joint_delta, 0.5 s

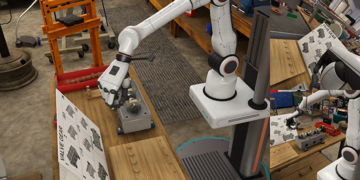R joints -6 6 108 21 45 -66, 614 149 180, 0 0 -100, 77 64 0, 0, tips 24 53 155, 26 78 157, 9 63 97, -14 58 86, -31 57 78. Torso joints 472. Base. Camera 758 1172 958, -17 -81 -56, -97 24 -5

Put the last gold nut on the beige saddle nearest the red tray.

R670600373478813030500t500503499i500498499m500500500r500500500l500500500 B500500500
